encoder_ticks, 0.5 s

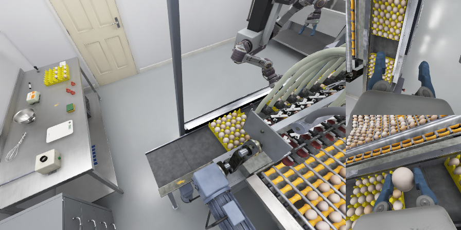R joints 134 58 41 118 40 41 146, 503 -319 1112, 87 -18 -46, -20 -98 0, 39. L joints 160 21 68 84 77 -62 56, 341 90 1338, 18 -31 -93, -95 21 -25, 72. Torso joints 548. Base. Camera 721 -1365 1937, -54 32 -78, 60 80 -8
3568,2711,2513,3393,2505,2519,3709,39,3866,2283,2819,3008,2927,1337,2683,72,548,0,0,2048

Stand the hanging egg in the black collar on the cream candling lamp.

3594,2716,2519,3437,2592,2488,3776,35,3866,2283,2819,3008,2927,1337,2683,72,548,0,0,2048
